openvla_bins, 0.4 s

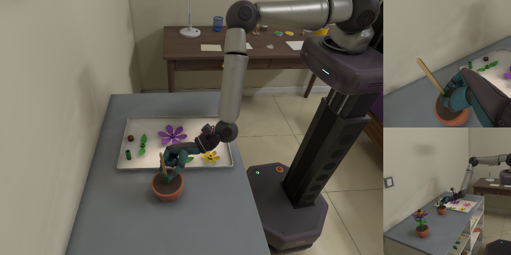R -81 149 775, -44 89 -16, -86 -36 37, 5, tips 15 31 125, 16 59 126, 6 44 68, -10 41 61, -21 40 55. Base. Camera 1533, 2 -74 -68

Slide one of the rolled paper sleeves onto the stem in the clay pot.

128 127 128 128 128 128 0 128 128 128 128 128 128 128 128 128 128 128 128 128 128 128 128 128 128
